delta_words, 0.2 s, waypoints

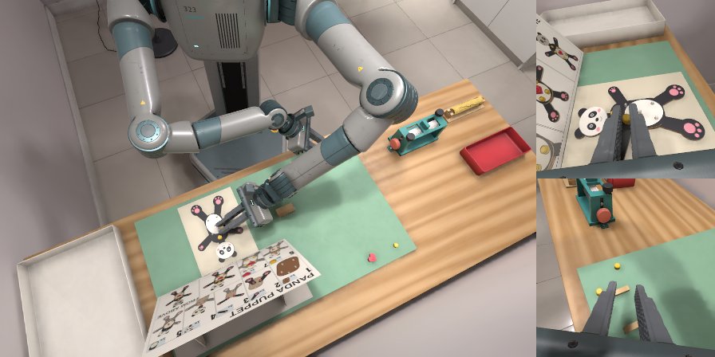R 210 923 499, 73 68 -9, -12 0 -99, 30. L -132 947 239, -72 61 -33, -42 0 91, 12. Base. Camera 1005, 1 92 39, 100 -1 0

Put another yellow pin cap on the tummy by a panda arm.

R right 60 down 18 away 6 ccw 6 L left 1 tipaway 0 close 12 B500500500
